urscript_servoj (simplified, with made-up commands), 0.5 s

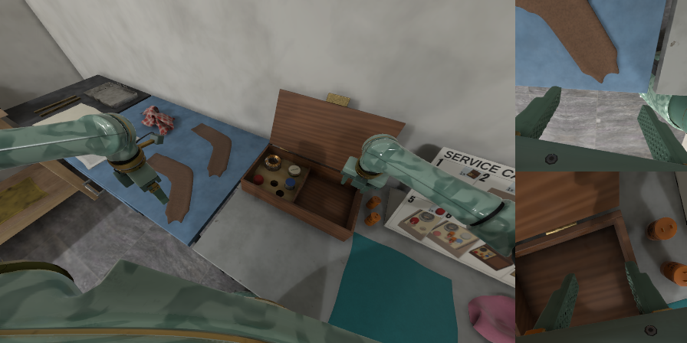R joints 64 36 -72 91 82 -102 105, 543 -216 106, 24 -11 -96, -37 -93 1, 54. L joints 69 86 -79 130 107 -95 48, 324 379 174, 0 1 -100, -43 -90 -1, 88. Torso joints 359. Base. Head 14 52. Camera 132 19 609, 60 16 -78, 25 -97 0
right: servoj([1.1235, 0.6234, -1.2562, 1.5827, 1.4267, -1.7843, 1.8383])
right: rq_move(129)
left: servoj([1.2070, 1.5094, -1.3783, 2.2625, 1.8676, -1.6656, 0.8295])
left: rq_move(51)
set_torso([0.359])
set_base([0.000, 0.000, 0.0000])
set_head([0.2525, 0.8991])

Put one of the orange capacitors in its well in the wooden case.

right: servoj([1.1147, 0.7593, -1.2206, 1.5258, 1.4705, -1.7805, 1.9892])
set_base([0.000, 0.000, -0.0001])
set_head([0.2526, 0.8976])
